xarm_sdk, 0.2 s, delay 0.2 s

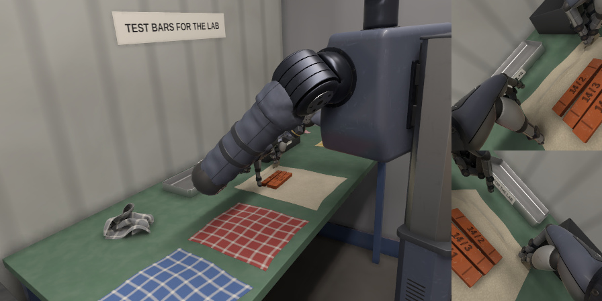R 576 -155 42, 11 8 -99, 80 58 14, 0, tips 13 48 124, 22 49 125, 4 48 126, -13 47 122, -28 49 110. L 519 35 43, 14 0 -99, -99 4 -14, 70, tips 15 11 123, 15 -104 124, 6 -43 75, -10 -40 66, -21 -39 60. Base. Camera -385 728 530, 79 -52 -31, -57 -82 -9
right.set_servo_cartesian([576.4, -155.1, 42.3, 172.2, -0.1, 126.0])
right.set_gripper_position(0)
right.move_thumb(13.3, 47.8, 123.6)
right.move_index(22.2, 48.8, 125.2)
right.move_middle(4.2, 48.1, 126.2)
right.move_ring(-12.6, 46.7, 121.6)
right.move_little(-27.9, 48.9, 109.5)
left.set_servo_cartesian([518.8, 35.2, 43.5, -171.8, 0.1, -92.2])
left.set_gripper_position(618)
left.move_thumb(14.8, 10.9, 123.3)
left.move_index(15.1, -104.3, 124.1)
left.move_middle(6.0, -43.5, 74.8)
left.move_ring(-9.6, -39.8, 66.2)
left.move_little(-21.1, -38.7, 60.0)
base.move(0.0, 0.0, 0.0)

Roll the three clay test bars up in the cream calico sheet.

right.set_servo_cartesian([579.1, -156.0, 41.8, 173.2, 0.0, 130.6])
right.set_gripper_position(409)
right.move_thumb(15.3, 14.6, 123.9)
right.move_index(20.5, 79.9, 125.1)
right.move_middle(2.9, 77.8, 127.3)
right.move_ring(-12.5, 75.8, 122.6)
right.move_little(-27.6, 81.0, 109.9)
left.set_servo_cartesian([522.4, 37.2, 43.1, -173.4, 0.1, -96.3])
left.set_gripper_position(401)
left.move_thumb(14.8, -3.1, 124.3)
left.move_index(15.2, -80.8, 125.9)
left.move_middle(6.1, -43.3, 75.3)
left.move_ring(-9.6, -39.9, 66.1)
left.move_little(-20.8, -38.7, 59.9)
